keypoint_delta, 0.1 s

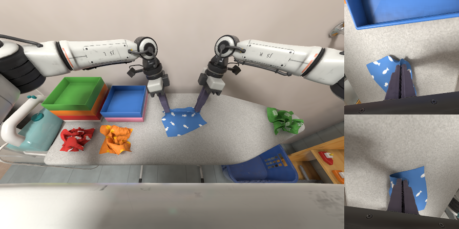R 119 421 331, -21 95 -21, 6 -20 -98, 2. L -24 421 326, 23 95 -19, -1 20 98, 2. Base. Head 0 55. Camera 1340, 0 82 57, 100 0 0

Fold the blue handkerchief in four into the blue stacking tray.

R496489508499502515501503506 L494489500501501510503505519 B500500500 E500500
